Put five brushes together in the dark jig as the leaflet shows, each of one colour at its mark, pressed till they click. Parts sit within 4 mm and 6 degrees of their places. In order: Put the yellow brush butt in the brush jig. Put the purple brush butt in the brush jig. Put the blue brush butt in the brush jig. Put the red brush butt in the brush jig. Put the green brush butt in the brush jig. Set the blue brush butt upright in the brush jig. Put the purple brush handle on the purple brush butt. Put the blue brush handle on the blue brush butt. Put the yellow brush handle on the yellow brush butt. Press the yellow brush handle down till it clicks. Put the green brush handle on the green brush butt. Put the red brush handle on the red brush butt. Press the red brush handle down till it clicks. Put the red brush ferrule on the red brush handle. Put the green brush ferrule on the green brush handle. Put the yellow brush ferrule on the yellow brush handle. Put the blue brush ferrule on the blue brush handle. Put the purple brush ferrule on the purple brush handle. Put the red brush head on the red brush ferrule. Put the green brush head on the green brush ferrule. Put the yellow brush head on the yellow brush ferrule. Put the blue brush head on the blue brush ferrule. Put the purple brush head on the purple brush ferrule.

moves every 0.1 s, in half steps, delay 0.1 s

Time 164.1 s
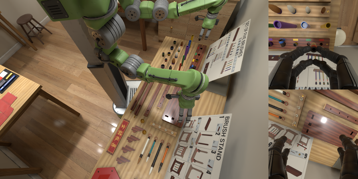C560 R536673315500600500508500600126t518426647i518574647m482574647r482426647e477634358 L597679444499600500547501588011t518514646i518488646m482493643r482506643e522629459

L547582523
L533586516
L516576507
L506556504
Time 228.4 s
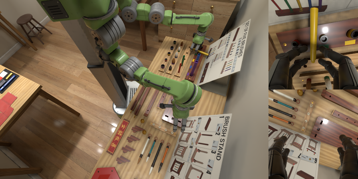C560 R528673304500600500508500600126t518426647i518574647m482574647r482426647e475634355 L591711447500600501437500422028t518522647i518478646m482478646r482521646e516635461

L496500502500498500500
hold
L498500502
Lt500497500i500502500m500502500r500497500
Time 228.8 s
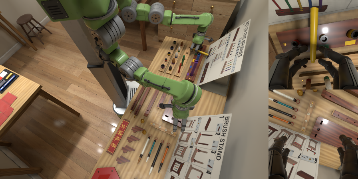C560 R528673304500600500508500600126t518426647i518574647m482574647r482426647e475634355 L591711447500600500438500422028t518522647i518478646m482478646r482521646e516635461

L498504502t500491500i500508500m500508500r500492500
L500506502t500496499i500505499m500505499r500495499
Lt500487495i500518493m500518493r500483493
L498506504t500480491i500528486m500528486r500472486
Lt500478490i500529485m500529485r500471485
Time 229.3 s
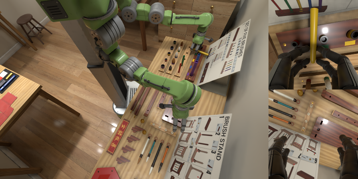C560 R528673304500600500508500600126t518426647i518574647m482574647r482426647e475634355 L591711446500600500438500422014t518516646i518486645m482486645r482514645e516635461

Li500526487m500524488r500474487
Lr500475487
hold
hold
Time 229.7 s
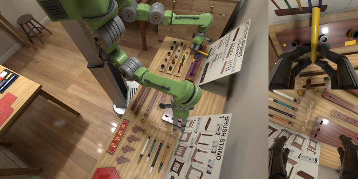C560 R528673304500600500508500600126t518426647i518574647m482574647r482426647e475634355 L591711446500600500438500422010t518514645i518488644m482490644r482511644e516635461

L498500502
L498484502
L498464502500500500500
L500438500500502500500
L500426498500508500500
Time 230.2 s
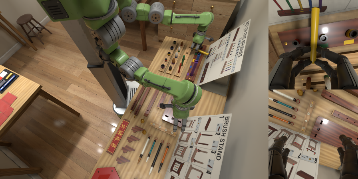C560 R528673304500600500508500600126t518426647i518574647m482574647r482426647e475634355 L591708447500600500438500422010t518513645i518488644m482490644r482511644e515634461

L504424492500524500500
L507432488500538502500
L511438483500548502500
L511442481500550500500
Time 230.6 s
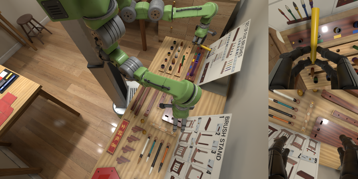C560 R528673304500600500508500600126t518426647i518574647m482574647r482426647e475634355 L592693445500600500426501432010t518513645i518488644m482489644r482511644e516628460

L511442481500552500500
L511440481500552500500
L511440481500552502500
L513442479500552502500
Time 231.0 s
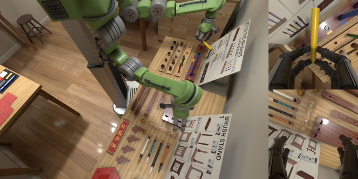C560 R528673304500600500508500600126t518426647i518574647m482574647r482426647e475634355 L594681441501600500407501464010t518513645i518488644m482489644r482511644e519623458

L513442479500552500500
L511444477500550500500
L502454472500550500500e515482485
L492468464498550500500e509492481
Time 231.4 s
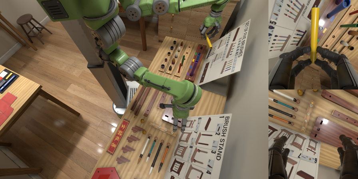C560 R528673304500600500508500600126t518426647i518574647m482574647r482426647e475634355 L597670436500600500400500500009t518513645i518488644m482489644r482511644e523616455

Re502500498 L482482457498552500500e499504480
L475490451500552500500
L469500448500552500500
L469498446500550500500
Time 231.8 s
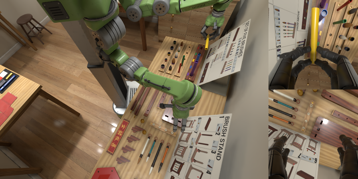C560 R528673304500600500508500600126t518426647i518574647m482574647r482426647e475634355 L595666427500600500407500537009t518513645i518488644m482490644r482511644e522616451

L467500446500550502500
L467500446500552502500
L467500446500552500500
L467498446498552500500
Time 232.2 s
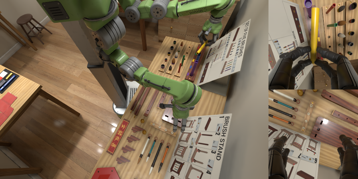C560 R528673304500600500508500600126t518426647i518574647m482574647r482426647e475634355 L589666416500600500427500568009t518513645i518488644m482490644r482511644e519618446

L465498444498552500500
L465500444500552500500
L465500444500550500500
L465498444498550500500
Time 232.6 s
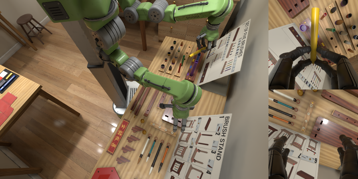C560 R528673304500600500508500600126t518426647i518574647m482574647r482426647e475634355 L582666403500600500457500590009t518513645i518488644m482490644r482511644e516619441

L463498444498552502500
L463498444500552500500
L463498442500552500500
L461498442500552500500
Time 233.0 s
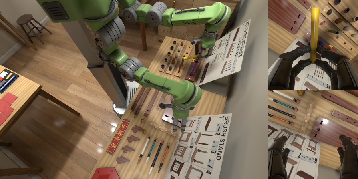C560 R528673304500600500508500600126t518426647i518574647m482574647r482426647e475634355 L575666391500600500492500600009t518513645i518488644m482490644r482511644e514620435

L461498444498550500500
L459498444498550500500
L459498444498552500500
L459498442500552500500
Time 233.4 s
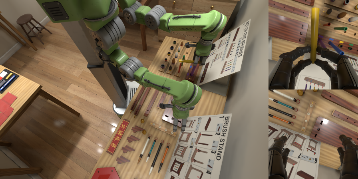C560 R528673304500600500508500600126t518426647i518574647m482574647r482426647e475634355 L567666379500600500529500596009t518513645i518488644m482490644r482511644e511621429

L459498444500552500500
L459498448500548500500
L472498467498530500500
L487498489498512500500
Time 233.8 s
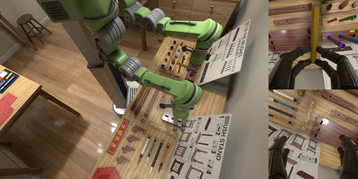C560 R528673304500600500508500600126t518426647i518574647m482574647r482426647e475634355 L560666368500600500558500581009t518513645i518488644m482490644r482511644e509620423

hold
hold
hold
hold
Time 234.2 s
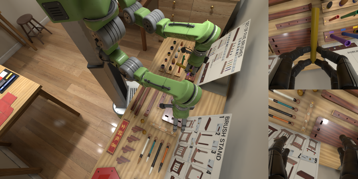C560 R528673304500600500508500600126t518426647i518574647m482574647r482426647e475634355 L558666365500600500566500575009t518513645i518488644m482490644r482511644e508621422

L481498479500520500500
L466500458500540500500
L461514454500542498500
L470530466500532498500
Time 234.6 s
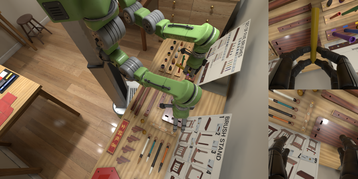C560 R528673304500600500508500600126t518426647i518574647m482574647r482426647e475634355 L555666361499600500575500566009t518513645i518488644m482489644r482511644e507620419

L483556485500518500500
L494574496498508500500
L498588504
L498588504
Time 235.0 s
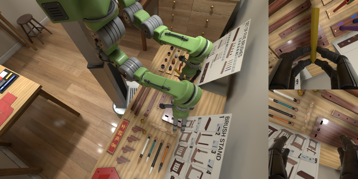C560 R528673304500600500508500600126t518426647i518574647m482574647r482426647e475634355 L551676356500600500585500553009t518513645i518488644m482490644r482511644e505626417

L498586504t500480490i500527486r500476488
L498586502
L498586502
L500582504
